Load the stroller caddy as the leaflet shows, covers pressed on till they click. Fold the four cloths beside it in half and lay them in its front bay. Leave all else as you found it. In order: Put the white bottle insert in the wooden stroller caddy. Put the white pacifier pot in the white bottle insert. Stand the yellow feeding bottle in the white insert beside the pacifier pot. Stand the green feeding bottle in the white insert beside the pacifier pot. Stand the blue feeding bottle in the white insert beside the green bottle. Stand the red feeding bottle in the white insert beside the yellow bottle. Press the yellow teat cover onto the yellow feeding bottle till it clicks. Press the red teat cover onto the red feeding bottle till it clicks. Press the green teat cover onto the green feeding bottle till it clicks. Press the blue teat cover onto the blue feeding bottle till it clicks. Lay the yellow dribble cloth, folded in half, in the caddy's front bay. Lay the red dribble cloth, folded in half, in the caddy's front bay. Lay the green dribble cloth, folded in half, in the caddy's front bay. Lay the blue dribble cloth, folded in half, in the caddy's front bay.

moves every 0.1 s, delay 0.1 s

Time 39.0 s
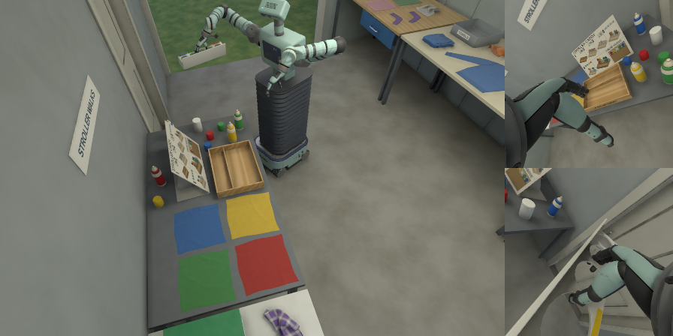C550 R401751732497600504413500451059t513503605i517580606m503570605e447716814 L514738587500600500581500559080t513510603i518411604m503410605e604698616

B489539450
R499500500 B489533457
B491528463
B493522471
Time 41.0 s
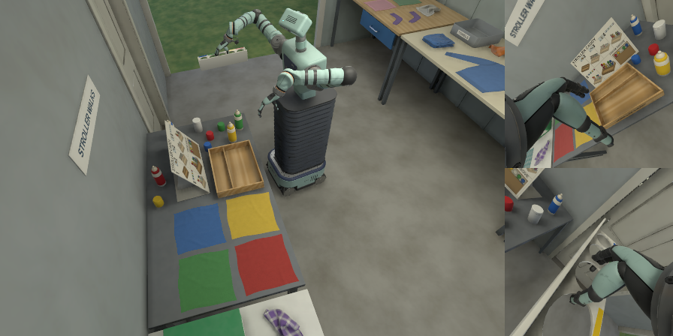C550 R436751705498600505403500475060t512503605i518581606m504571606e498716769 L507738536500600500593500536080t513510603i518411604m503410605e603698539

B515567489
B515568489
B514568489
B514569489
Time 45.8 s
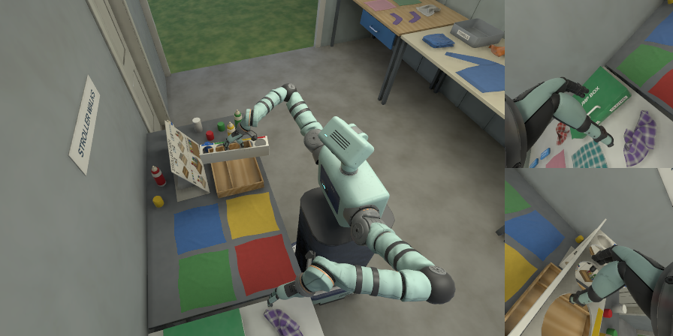C550 R463752492499600505401500488060t512503605i517581606m503571606e532716550 L512738314500600500597500524080t513510603i518411604m503410605e608698309

hold
hold
hold
R500499502500501500500
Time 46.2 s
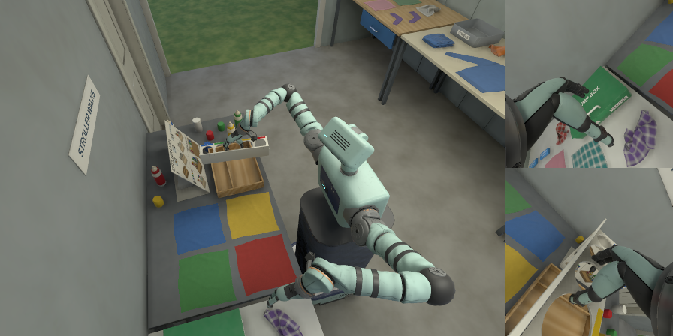C550 R463752491499600505401500488060t512503605i517581606m503571606e532716550 L512739314500600500597500524080t513510603i518411604m503410605e608698309

R497502506499505500500
R493505510498510501500
R491507512498512501500
R491507512499512500500
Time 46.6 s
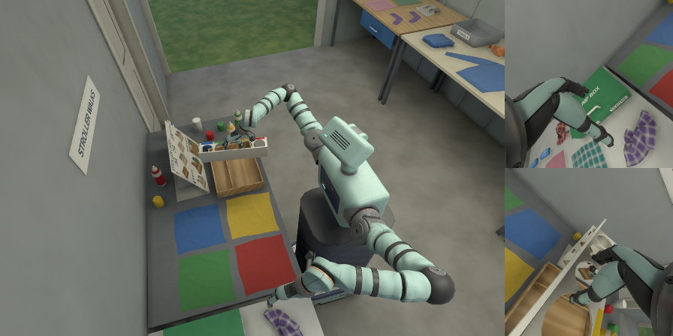C550 R461753493499600504400499496060t512503605i517581606m503571606e532716550 L512739314500600500597500524080t513510603i518411604m503410605e608698309

R491507513499512500500
R491507513498512501500
R491507512498512501500
R492507512499512501500t504543492
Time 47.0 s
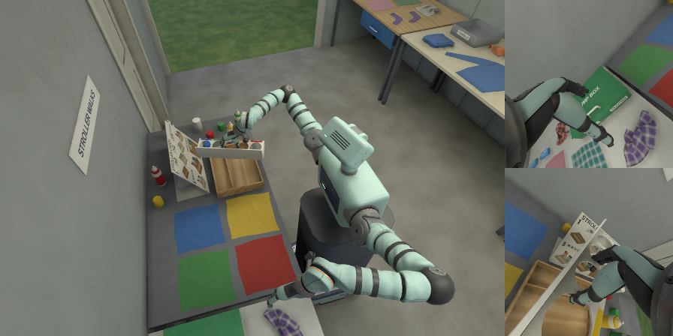C550 R456758500499600501402499517060t512503605i517581606m503571606e530718550 L511739314500600500597500524080t513510603i518411604m503410605e608698309

R492507512499512501500
R491507512498511501500
R491507512498511500500
R491507513499512500500
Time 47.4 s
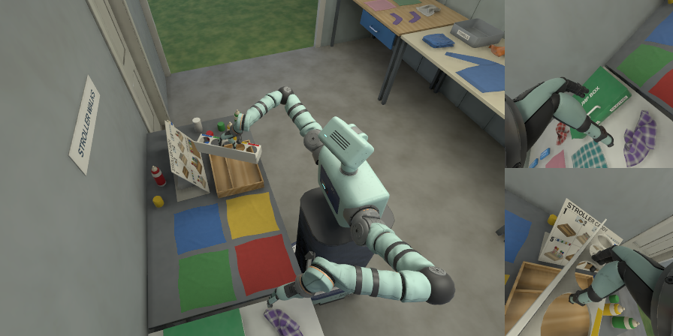C550 R451762505499600498406499535060t513503605i517581606m503571606e528720550 L512739314500600500597500524080t513510603i518411604m503410605e608698309

R491507512499512501500
R492507512499512501500
R492506512499512501500
R491507511498512501500
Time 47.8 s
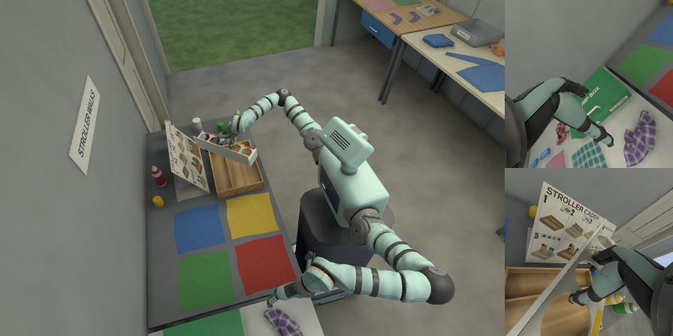C550 R447766511498600497414500552060t513503605i517581606m503571606e525723549 L511739314500600500597500524080t513510603i518411604m503410605e608698309

R493509509498512501500
R494511506499512502500
R494512505500513502500
R495512504500513502500
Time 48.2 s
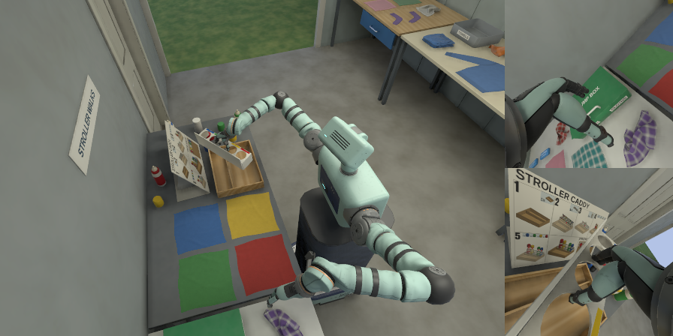C550 R443771515495600495426500567060t513503605i517581606m503571606e521726547 L512739314500600500597500524080t513510603i518411604m503410605e608698309

R495512504499512502500
R495512505499512502500
R495512505499513502500
R495512504499513502500
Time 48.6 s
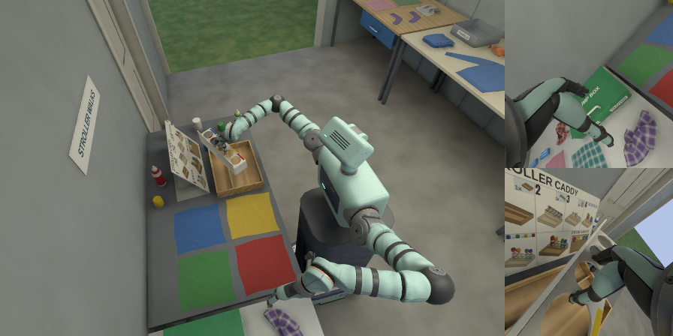C550 R440778517492600495441499581060t513503605i517581606m503571606e517730545 L511739314500600500597500524080t513510603i518411604m503410605e608698309

R494512504499512502500
R494512505499512502500
R495512505499513502500
R495512504500513501500
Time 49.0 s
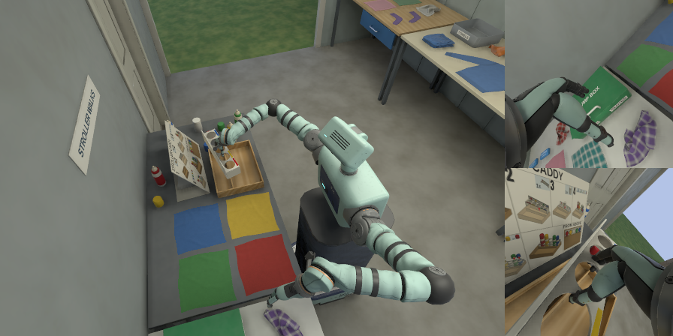C550 R437784519489599495458500591060t513503605i517581606m503571606e513734542 L511739314500600500597500524080t513510603i518411604m503410605e608698309

R495512504500512501500
R494513504499511502500
R494518503499507502500
R494524503
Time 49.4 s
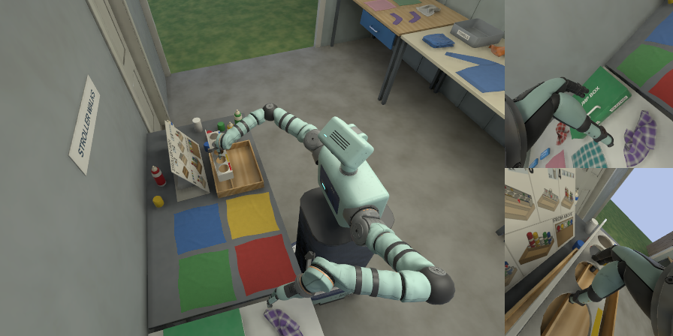C550 R434791521486599496475500597060t513503605i517581606m503571606e509739539 L511739314500600500597500524080t513510603i518411604m503410605e608698309

R494527503
R495525502
R497514501
R500503500
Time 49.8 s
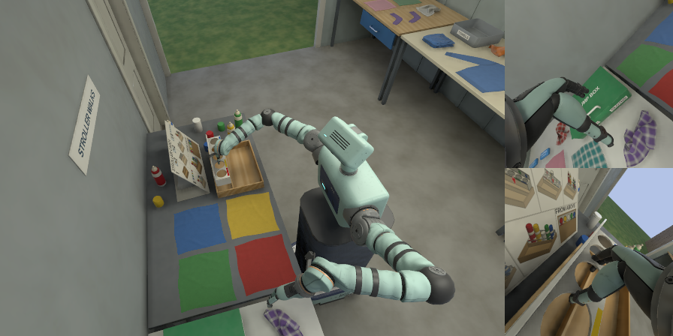C550 R431803522486599496475500597060t513503605i517581606m503571606e507745537 L511739314500600500597500524080t513510603i518411604m503410605e608698309

hold
hold
hold
hold
